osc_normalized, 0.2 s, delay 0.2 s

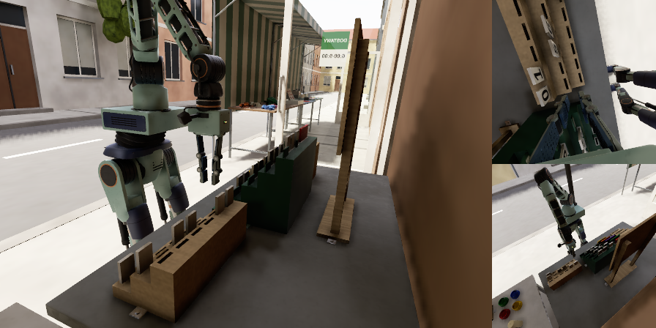R 420 -248 168, 1 1 -100, -100 4 -1, 24. Base. Camera 763 -888 422, -33 90 -29, 93 36 4

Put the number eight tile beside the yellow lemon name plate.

[0.015, -0.308, -0.011, 0.000, 0.000, 0.000, 0.65, 0.000, 0.000, 0.000]
